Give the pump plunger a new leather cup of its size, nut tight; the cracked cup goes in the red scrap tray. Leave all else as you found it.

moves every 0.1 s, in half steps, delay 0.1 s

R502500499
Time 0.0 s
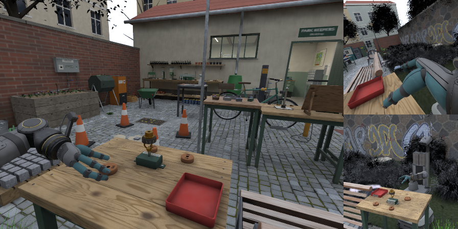C514 R458554343585546524534486407080t513490603i518589604m503590605e389561283

R502498499
R502492499e500492500
R502482499e500482500
R502470499e500470500
R502460499e500460500
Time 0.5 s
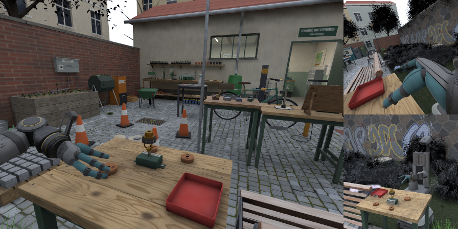C514 R458552343585546524534486407080t513490603i518589604m503590605e389560283

R502452499e500452500
R502442499e503446501
R502436499e505444502
R502438499e505444502
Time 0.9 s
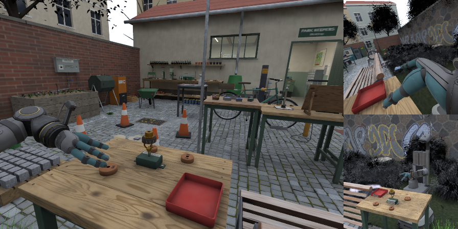C514 R458544343585546524534486407080t513490603i518589604m503590605e389553283

R502442499e503446501
R502444499e501446502
R502444499e500446500
R502446499e500446500
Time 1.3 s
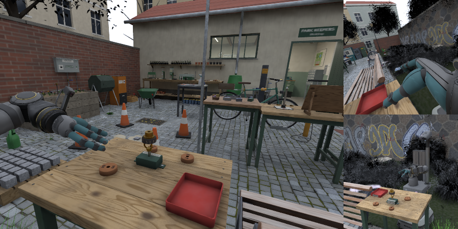C514 R458535343585546524534486407080t513490603i518589604m503590605e390544283

R502448499e500448500
R502448499e500450500
R502448499e500450500
R502448499e500450500
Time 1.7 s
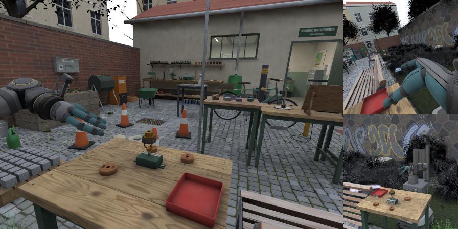C514 R458527343585546524534486407080t513490603i518589604m503590605e390536283

R502448499e500448500
R502448499e500448500
R502446499e500448500
R502446499e501448502
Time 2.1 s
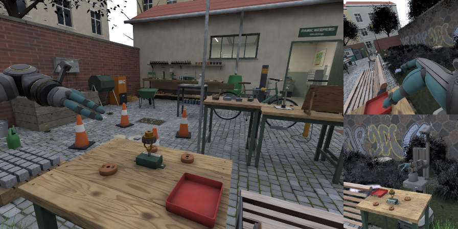C514 R458519343585546524534486407080t513490603i518589604m503590605e390528283

R502450499e498448501
R502446499e500446500
R502446499e500446500
R502446499e500446500
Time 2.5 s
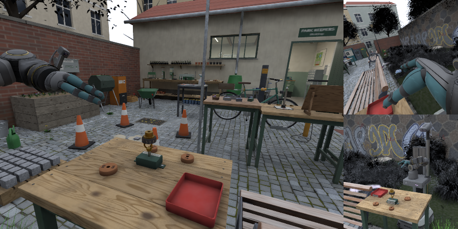C514 R458510343585546524534486407080t513490603i518589604m503590605e390520283

R504448499e500448500
R504448501e500450500
R502446499e501448502
R502448499e500448500
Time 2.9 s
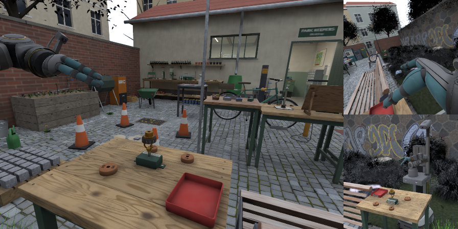C514 R458502343585546524534486407080t513490603i518589604m503590605e390511283

R502450499e498448501
R502448499e498446501
R502444499e498444501
R502442499e500442500
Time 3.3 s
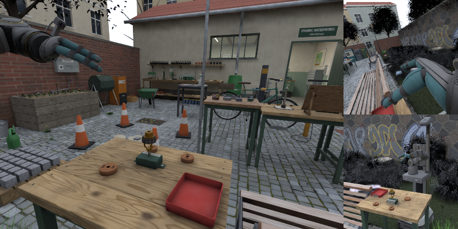C514 R458494343585546524534486407080t513490603i518589604m503590605e390503283

R502442499e500442500
R504442499e500442500
R504444499e500444500
R504448499e498446501
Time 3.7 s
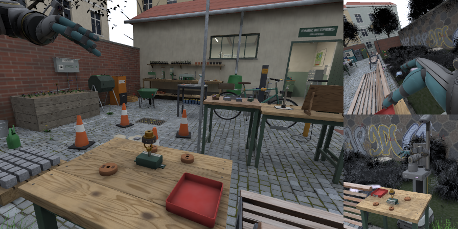C514 R458485343585546524534486407080t513490603i518589604m503590605e389494283

R502456499e496450499
R502466499e496460499
R502478499e496474499
hold
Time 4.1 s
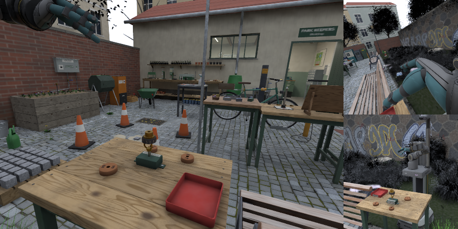C514 R458478343585546524534486407080t513490603i518589604m503590605e389486283

hold
hold
hold
B502500501
B510502503
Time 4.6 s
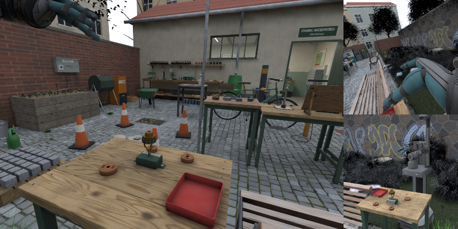C514 R458477343585546524534486407080t513490603i518589604m503590605e389484283

B522506508
B535509512
B547512516
B555514519
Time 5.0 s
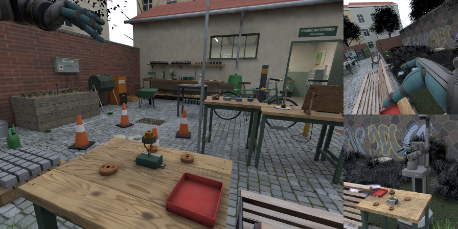C514 R458477354585546526536486408080t513490603i518589604m503590605e390484290

R503500503 B560515521
B562515522
B561515522
B557514520
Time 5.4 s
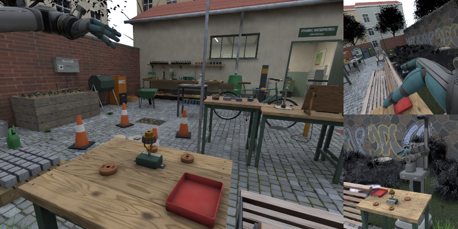C514 R456477382583546532542486410080t513490603i518589604m503590605e393484313

B549513517
B540510514
B528507510
B515503505
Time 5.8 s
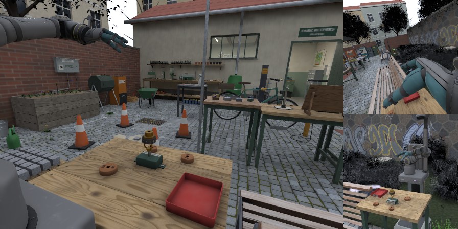C514 R454477404581546535546485413080t513490603i518589604m503590605e394484333

hold
hold
hold
hold
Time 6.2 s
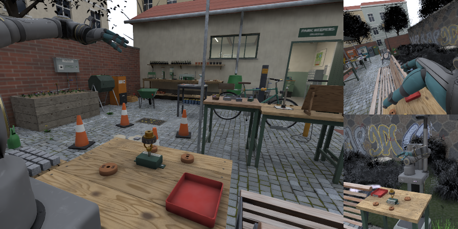C514 R454477406581546536547486413080t513490603i518589604m503590605e394484337

hold
Re497512503
Re493530511
Re491546518
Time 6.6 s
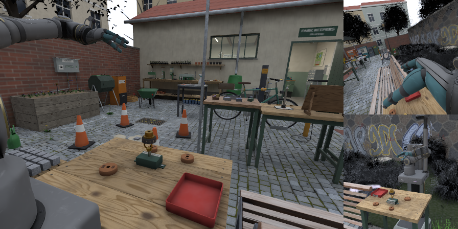C514 R454477406581546536547486413080t513490603i518589604m503590605e394485337

Re493556524
Re498560526
Rt500502501i500498501m500498500e502560525
R500500500503494501500t500507501i500493501m500492500e496550512
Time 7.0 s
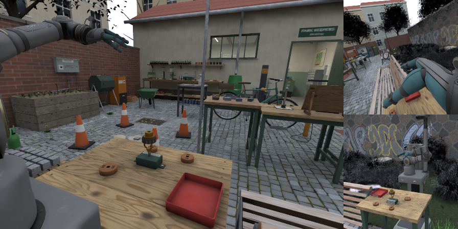C514 R454477406581546536547486413080t513490603i518589604m503590605e393492340

R497500497507486502500t500511501i500489501m500488500e479536495
R491500493516472503500t500512500i500488500m500488500
R485498488527458503500t500512500i500489500m500488500
R482498479538442512500t500503500i500499500m500499500
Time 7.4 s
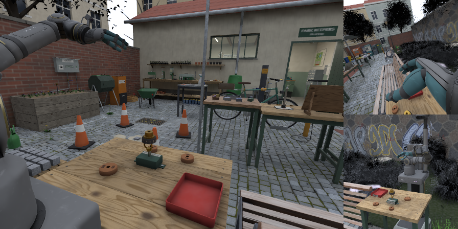C514 R453477406577545545554490417062t513502604i518576605m503577605e390499340

R485500469548428521500t501516499i500490499m500493499
R495502461554422534500t500504500i500496500m500496500
R508506455554422547500m500495500
R525514457547428562500
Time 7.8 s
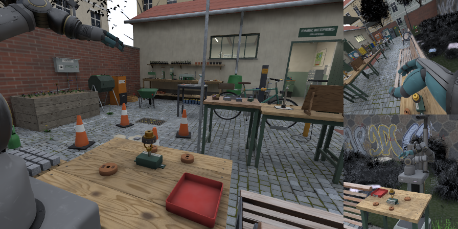C514 R449477403547537580581517444044t513512604i518568605m503570605e377499322

R531520468532446556500
hold
R514512493506486517500
hold
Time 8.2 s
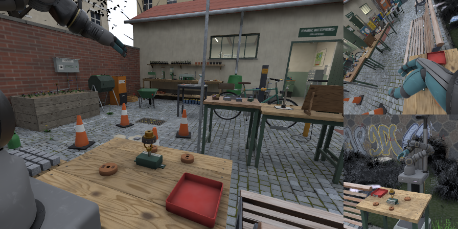C514 R452479398513530595584547474047t513510604i518569606m503569605e377482303

hold
hold
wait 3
R504500501
R507500502
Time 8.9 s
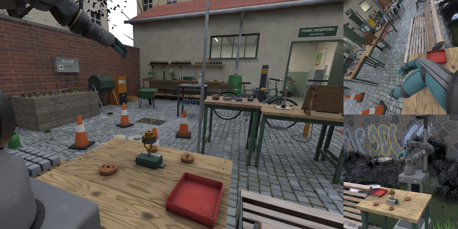C514 R452479398511530595584548475047t513510604i518569606m503569605e378481302

hold
hold
hold
hold
R504504499499500509500e503500508
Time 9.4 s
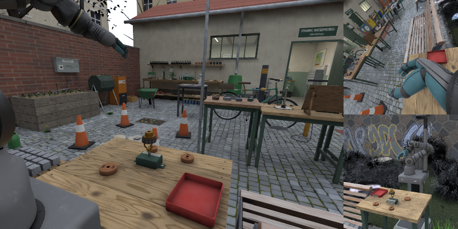C514 R452479398511530595584548475047t513510604i518569606m503569605e378480302

R504508499497500520500
R507514495495494540500e525464510
R509520495493488558500e543440513
R516524490489478578500e572410511
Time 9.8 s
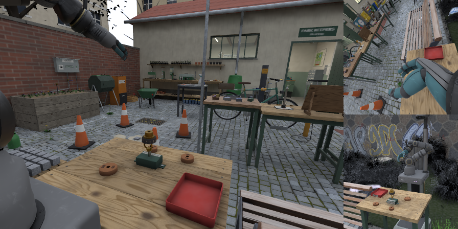C514 R452481398506532594578558475047t513510604i518569606m503569605e379479303

R525526487486474592500e604388512
R540534486479474598500
R553544488470478595500e665390535
R557550493465484580500e663416542
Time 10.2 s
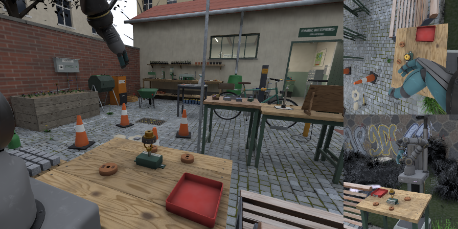C514 R455486396477537590545586476047t513510604i518569606m503569605e393463305

R556552497460492563500e652444542
R552552503460498548500e636468543
R547556507453502536500e609496563
R549564513445504524500e576528601
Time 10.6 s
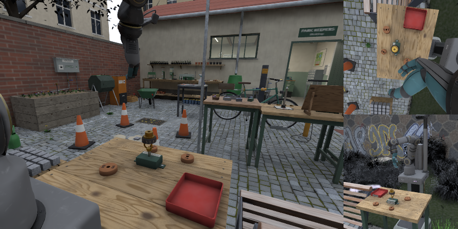C514 R463496395459545580515589458047t513510604i518569606m503569605e417452313

R548578517438506515500
R548600521425506503500
R547618524414508490500
R542626523407504471500
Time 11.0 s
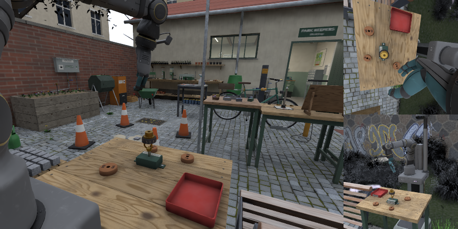C514 R470508398458567561508570429047t513510604i518569606m503569605e427459330

R534626524408498454500
R522612522419490444500
R515596518432484439500
R509572514452484447500
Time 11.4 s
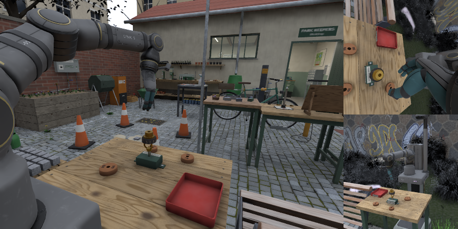C514 R476528400477595520520525405047t513510604i518569606m503569605e433480350

R503548509466486459500
R502528506483490474500
R501512504491494486500
R503504501
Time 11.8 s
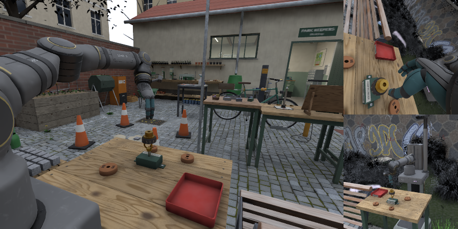C514 R477536401498600501530502405047t513510604i518569606m503569605e431492355

hold
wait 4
R499498498
hold
hold
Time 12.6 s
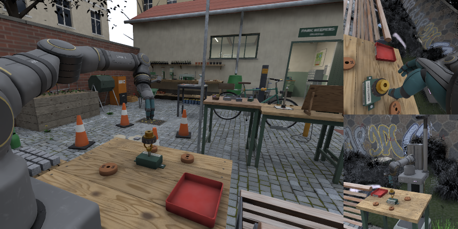C514 R477537401500600500531500405047t513510604i518569606m503569605e430493356

hold
hold
Re505488496
R501500497e511478494
Re516470490
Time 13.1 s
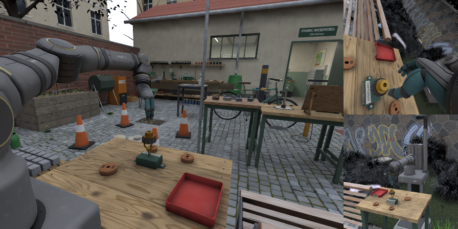C514 R477537401500600500531500405047t513510604i518569606m503569605e430493356

Re521468488
Re526468489
Re528470488
R502500499e527476493
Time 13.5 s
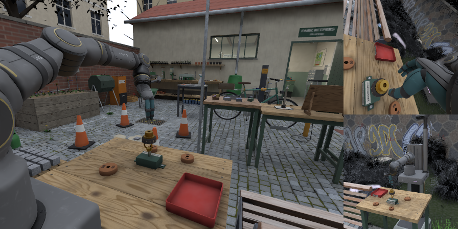C514 R477537401500600500531500405047t513510604i518569606m503569605e433488354

R502508499500504500500t500506500i500496500m500498500
R502520499500514500500t499500500i500499500m500499500
R502534499500534500500t500507500i500495500m500497500
R504546499500554500500t500499500i500501500m500499500
